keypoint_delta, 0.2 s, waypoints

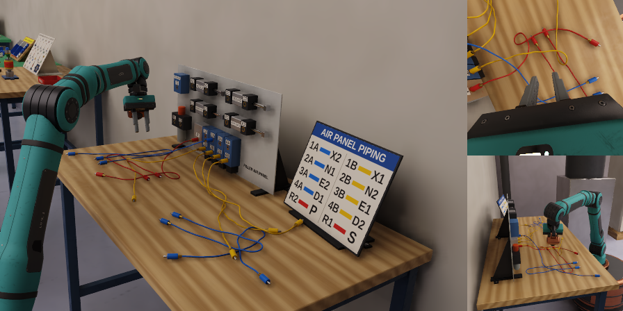R -313 475 1652, 17 90 -40, -93 1 -38, 28. Base. Camera 617, 2 32 95, 100 -5 0

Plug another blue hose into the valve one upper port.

R463508518436504473432504535 B500500500
